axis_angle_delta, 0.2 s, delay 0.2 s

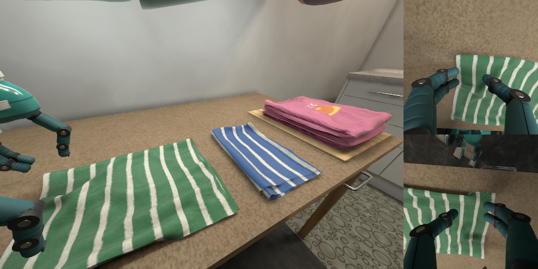R 245 221 879, 4 -4 -100, -53 85 -5, 46, tips 0 -32 145, 12 31 147, -12 31 146. L 413 329 881, 5 -2 -100, 52 -85 5, 42, tips 0 30 145, 12 -29 146, -12 -29 146. Base. Head 0 32. Camera 198 0 1066, 85 0 -52, 0 -100 0

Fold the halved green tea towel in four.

right position: -1.6 3.7 -1.5; rotation: -0.04 0.00 -1.00 7.9; gripper: 4.7; thumb: 0.0 -0.1 0.0; middle: 0.0 0.0 0.0
left position: -0.3 1.7 -1.3; rotation: -0.10 0.12 -0.99 8.1; gripper: 4.2; thumb: 0.0 0.0 0.0; index: 0.0 0.0 0.0
base: 0.0 0.0 0.0
